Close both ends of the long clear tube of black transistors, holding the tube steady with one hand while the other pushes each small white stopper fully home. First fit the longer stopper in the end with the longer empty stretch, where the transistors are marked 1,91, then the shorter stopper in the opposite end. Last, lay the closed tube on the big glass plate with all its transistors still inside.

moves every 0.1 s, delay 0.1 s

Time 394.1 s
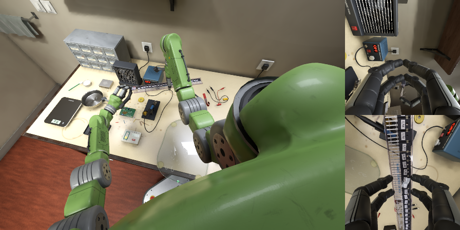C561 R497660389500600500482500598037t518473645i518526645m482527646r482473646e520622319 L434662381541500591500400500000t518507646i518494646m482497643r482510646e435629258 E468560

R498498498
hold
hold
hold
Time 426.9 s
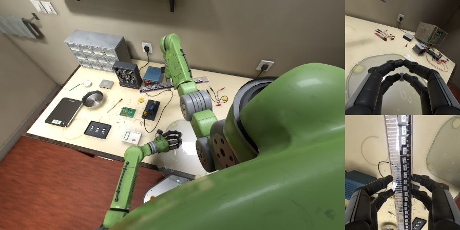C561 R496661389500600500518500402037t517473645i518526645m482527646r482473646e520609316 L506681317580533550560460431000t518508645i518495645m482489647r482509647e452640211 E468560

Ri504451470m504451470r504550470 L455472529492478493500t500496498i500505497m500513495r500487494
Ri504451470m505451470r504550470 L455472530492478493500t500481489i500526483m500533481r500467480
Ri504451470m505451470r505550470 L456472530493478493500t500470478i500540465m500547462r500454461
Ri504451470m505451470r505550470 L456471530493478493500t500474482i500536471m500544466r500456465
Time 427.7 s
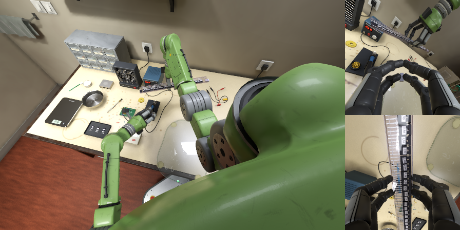C561 R496661389500600500518500402037t517473645i518526645m482527646r482473646e520609316 L468659343545535582575436486000t518507642i518496643m482490646r482508646e453634214 E468560

Ri505451470m505451470r505550470 L457473535493480494500t500505502i500494503m500504498r500495498
Ri505451470m505451470r505550470 L459478542494484495500t500505501m500505498
Ri505451469m505451470r505550470 L463485549496489497500
Ri505451469m505451470r505550470 L469491552t500488495i500516491m500523489r500477488
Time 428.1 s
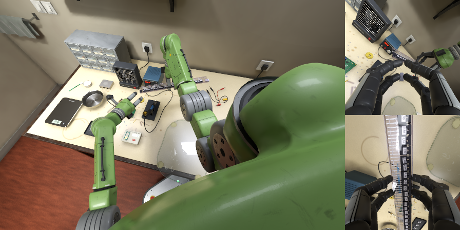C561 R496661389500600500518500402037t517473645i518526645m482527646r482473646e520609316 L451649359528539588570429510004t518512644i518492645m482488647r482509647e450628226 E468560

Ri505451470m505451470r505550470 L474496550t500473484i500536473m500541472r500460471
Ri505451470m505451470r505550470 L479498543500499500500t500467477i500543461m500549457r500451456
Ri505451470m505451470r505550470 L484498534t500474482i500535471m500545465r500456464
Ri505451469m505451470r505550470 L488498526t500481488i500528480m500538474r500462474
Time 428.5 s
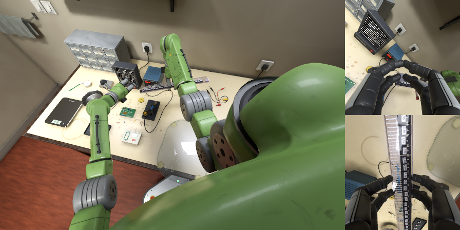C561 R497662389500600500518500402037t517473645i518526645m482527646r482473646e521609315 L440648379526540588569428513000t518505642i518496642m482490646r482508646e444623249 E468560

Ri505451469m505451470r505550470 L491498520t500488492i500521487m500531482r500470481
Ri505451469m505451470r505550470 L492499516t500494497i500512494m500522489r500478489
Ri505451469m505451470r505550470 L494499511t500501500i500502499m500513495r500487494
Ri505451469m505451470r505550470 L497499505t500506502i500493503m500505498r500495498
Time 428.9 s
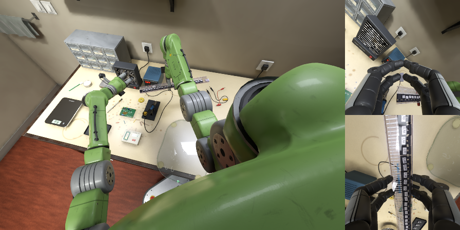C561 R497661389500600500518500402037t517473645i518526645m482527646r482473646e520609316 L436647387526540588569429513000t518507642i518496642m482490646r482508646e441621256 E468560

Ri505451469m505451470r505550470 L499499500m500505498r500495498
Ri505451469m505451470r505550470
Ri505451469m505451470r505550470 Lt500488495i500516491m500523488r500477488
Ri505451469m505451470r505550470 Lt500473484i500536474m500541472r500460471
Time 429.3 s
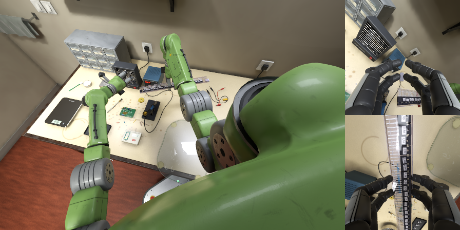C561 R497661389500600500518500402037t517473645i518526645m482527646r482473646e520609316 L436647388525540588569429513006t518512644i518491645m482489647r482509647e441620257 E468560

Ri505451469m505451470r505550470 Lt500467476i500543461m500549457r500451456
Ri505451469m505451470r505550470 Lt500475483i500534473m500544466r500456465
Ri505451469m505451470r505550470 Lt500482489i500527481m500537475r500463474
Ri505451469m505451470r505550470 Lt500488493i500519489m500530483r500470482
Ri505451469m505451470r505550470 Lt500495497i500511495m500521489r500479489
Ri505451469m505451470r505550470 Lt500501500i500501500m500512495r500488495
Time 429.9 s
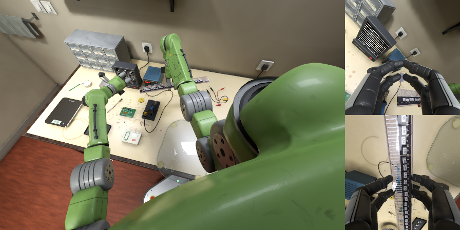C561 R497661389500600500518500402037t517473645i518526645m482527646r482473646e520609316 L436647388525540588569429513000t518507642i518496642m482490646r482508646e441620258 E468560

Ri505451469m505451470r505550470 Lt500506503i500493504m500505499r500495499
Ri505451469m505451470r505550470 Lr500495498
Ri505451469m505451470r505550470
Ri505451469m505451470r505550470 Lt500485492i500520488m500527485r500473484
Ri505451469m505451470r505550470 Lt500471481i500539469m500544467r500457467
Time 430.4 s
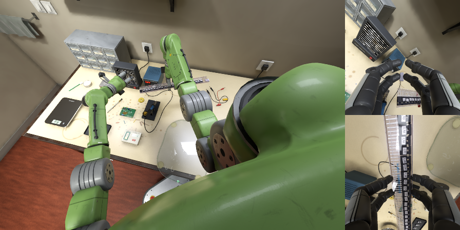C561 R497661389500600500518500402037t517473645i518526645m482527646r482473646e520609316 L436647388525540588569429513006t518512644i518490646m482488647r482509647e441620258 E468560

Ri505451469m505451470r505550470 Lt500467477i500543461m500549457r500451457
Ri505451469m505451470r505550470 Lt500476484i500533473m500544466r500457466
Ri505451469m505451470r505550470 Lt500483490i500526482m500537476r500464476
Ri505451469m505451470r505550470 Lt500489494i500518489m500529483r500472483
Ri505451469m505451470r505550470 Lt500496497i500510495m500521490r500480490
Ri505451469m505451470r505550470 Lt500502501i500500501m500512496r500489496
Ri505451469m505451470r505550470 Lt500507502i500494503m500505498r500496498
Ri505451469m505451470r505550470 Li500494503r500495498
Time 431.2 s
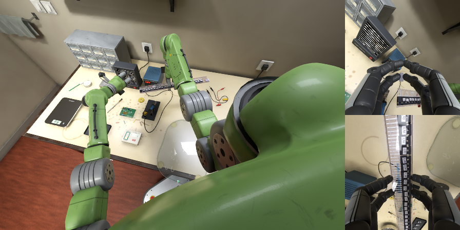C561 R497661389500600500518500402037t517473645i518526645m482527646r482473646e520609316 L436647388525540588569429513000t518508642i518495643m482489647r482508647e441620258 E468560

Ri505451469m505451470r505550470
Ri505451469m505451470r505550470 Lt500485493i500520488m500527485r500473485
Ri505451469m505451470r505550470 Lt500470482i500538470m500544468r500457467
Ri505451469m505451470r505550470 Lt500467478i500542462m500549458r500451457
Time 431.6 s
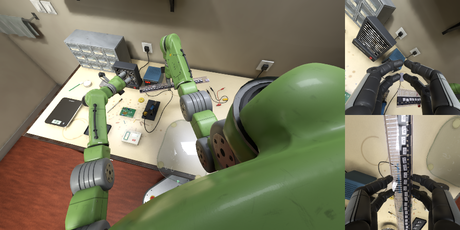C561 R497661389500600500518500402037t517473645i518526645m482527646r482473646e520609316 L436647388525540588569429513000t518508642i518497642m482489646r482508646e441620258 E468560

Ri505451469m505451470r505550470 Lt500476484i500533474m500544467r500457466
Ri505451469m505451470r505550470 Lt500482489i500526482m500537476r500464475
Ri505451469m505451470r505550470 Lt500489493i500518489m500529483r500471483
Ri505451469m505451470r505550470 Lt500496497i500509495m500521490r500480489
Ri505451469m505451470r505550470 Lt500502501i500500501m500511496r500489496
Ri505451469m505451470r505550470 Lt500506503i500493504m500505499r500496499
Ri505451469m505451470r505550470 Lm500505498r500495498
Ri505451469m505451470r505550470 Lt500504501
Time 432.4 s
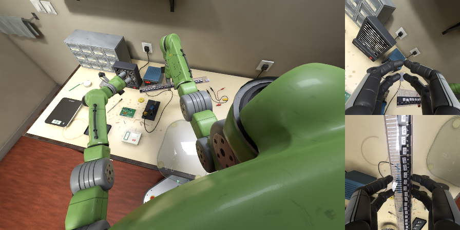C561 R497661389500600500518500402037t517473645i518526645m482527646r482473646e520609316 L436647388525540588569429513002t518511644i518493644m482489647r482509647e441620258 E468560

Ri505451469m505451470r505550470 Lt500485492i500520488m500527485r500473484
Ri505451469m505451470r505550470 Lt500471481i500539469m500543468r500457467
Ri505451469m505451470r505550470 Lt500467477i500542461m500549457r500451456
Ri505451469m505451470r505550470 Lt500476484i500533473m500543467r500457466
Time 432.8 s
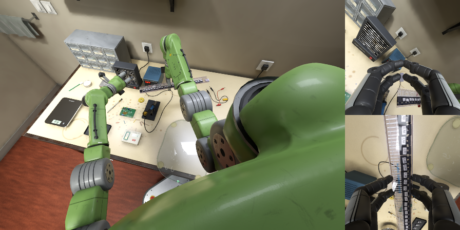C561 R497661389500600500518500402037t517473645i518526645m482527646r482473646e520609316 L436647388525540588569429513000t518506641i518497642m482490646r482508646e441620258 E468560

Ri505451469m505451470r505550470 Lt500483490i500526482m500537476r500464476
Ri505451469m505451470r505550470 Lt500489494i500518489m500529484r500472483
Ri505451469m505451470r505550470 Lt500496498i500510496m500521490r500480490
Ri505451469m505451470r505550470 Lt500502501i500500501m500511496r500489496
Ri505451469m505451470r505550470 Lt500507503i500494504m500505499r500496499
Ri505451469m505451470r505550470 Lt500506502i500494503m500505498r500495498
Ri505451469m505451470r505550470 Lt500498498i500504497m500515493r500486493
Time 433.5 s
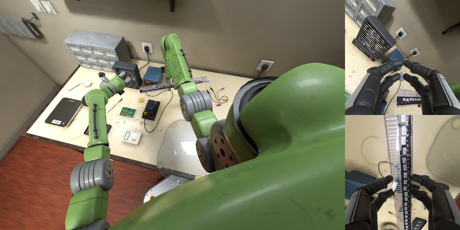C561 R497661389500600500518500402037t517473645i518526645m482527646r482473646e520609316 L436647388525540588569429513002t518511644i518493645m482488647r482509647e441620258 E468560

Ri505451469m505451470r505550470 Lt500480488i500527481m500534478r500466478
Ri505451469m505451470r505550470 Lt500467478i500542463m500548460r500453459
Ri505451469m505451470r505550470 Lt500472481i500536468
Ri505451469m505451470r505550470 Lt500479486i500529477m500541470r500459469
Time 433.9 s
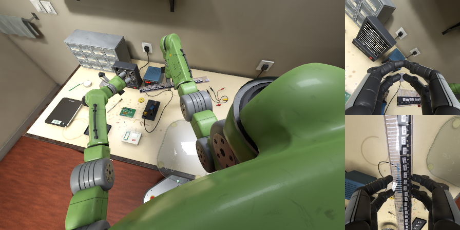C561 R497661389500600500518500402037t517473645i518526645m482527646r482473646e520609316 L436647388525540588569429513000t518506641i518497641m482490646r482508646e441620258 E468560

Ri505451469m505451470r505550470 Lt500486491i500522485m500534479r500466478
Ri505451469m506451470r506550470 Lt500492495i500514492m500527486r500474485
Ri505451469m506451470r506550470 Lt500499499i500506498m500518492r500482492
Ri505451469m506451470r506550470 Lt500505502i500497503m500508497r500492497
Ri505451469m506451470r506550470 Lt500506503i500493504m500505498r500495498
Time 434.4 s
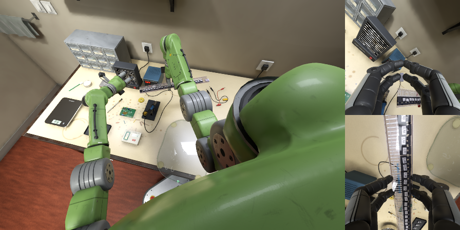C561 R497661389500600500518500402037t517473645i518526645m482527646r482473646e520609316 L436647388525540588569429513000t518508641i518496642m482489646r482508646e441620258 E468560

Ri505451469m506451470r506550470 Lr500495498
Ri505451469m506451470r506550470 Lt500489495i500514492m500523488r500477488
Rt500537482i505451469m506451470r506550470 Lt500473484i500535474m500541472r500460471
Ri505451469m506451470r506550470 Lt500467477i500543461m500549458r500451456
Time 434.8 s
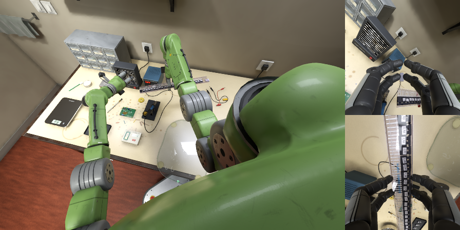C561 R497661389500600500518500402037t517473645i518526645m482527646r482473646e520609316 L436647388525540588569429513000t518508642i518496643m482489646r482508646e441620258 E468560

Ri505451469m506451470r506550470 Lt500475483i500534471m500544465r500456464
Ri505451469m506451470r506550470 Lt500482488i500528480m500538474r500462473
Ri505451469m506451470r506550470 Lt500488493i500520487m500530482r500469481
Ri505451469m506451470r506550470 Lt500495497i500511494m500522489r500478488
Ri505451469m506451470r506550470 Lt500501500i500502500m500513495r500487494
Ri505451469m506451470r506550470 Lt500507503i500493504m500504499r500495499
Ri505451469m506451470r506550470 Lr500495498
